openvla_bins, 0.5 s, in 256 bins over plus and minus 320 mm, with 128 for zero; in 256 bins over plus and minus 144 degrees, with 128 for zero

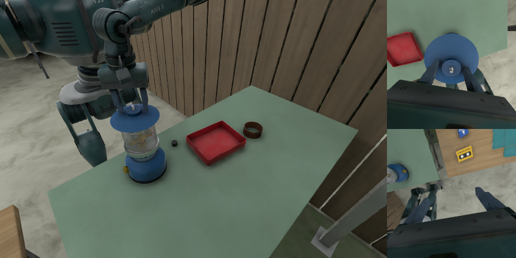R -552 -60 250, 0 76 65, -76 42 -50, 110. L -171 -60 534, 0 76 65, -99 8 -9, 60. Base. Camera 570, 0 -76 -65

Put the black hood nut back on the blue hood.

128 128 128 128 128 128 255 144 101 132 128 115 117 115 128 128 128
